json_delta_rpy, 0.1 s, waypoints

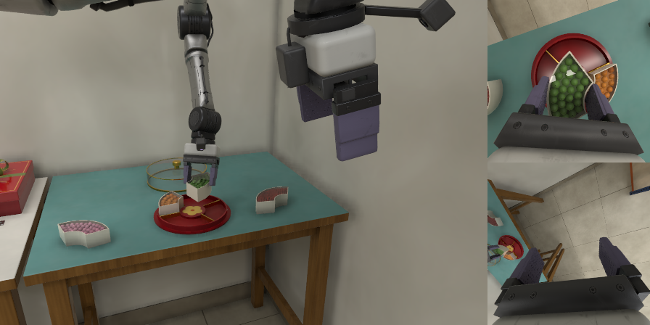R 558 -62 1220, 5 26 -96, 79 -60 -12, 94. L 17 210 905, 24 -36 -90, -83 -56 0, 63. Base. Camera 736 -409 1317, -62 70 -35, 74 67 1

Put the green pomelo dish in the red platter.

{"right": {"position": {"x": -0.2, "y": -0.6, "z": -0.8}}, "left": {"position": {"x": 30.5, "y": 14.7, "z": -15.7}, "rotation": {"roll": 0.1, "pitch": -0.1, "yaw": 0.6}, "grip": 0.62}, "base": {"forward": -0.1, "left": 0.1, "turn_left": 0.0}}
